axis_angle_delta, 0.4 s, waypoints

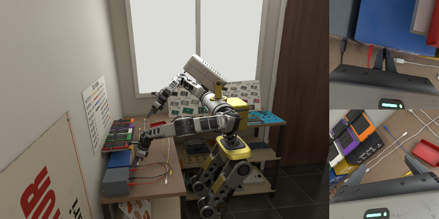R 459 -252 200, 58 -17 -80, -41 -90 -11, 110. L 581 148 50, 48 -1 -88, -1 -100 1, 9. Base. Camera 448 1152 740, -6 -94 -34, -99 8 -6

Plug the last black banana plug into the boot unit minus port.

right position: -7.1 -1.6 -1.4; rotation: 0.09 0.39 -0.92 29.1
left position: 0.1 0.1 0.1; rotation: 0.35 -0.90 0.27 0.4; gripper: 0.0
base: 0.0 0.0 0.0
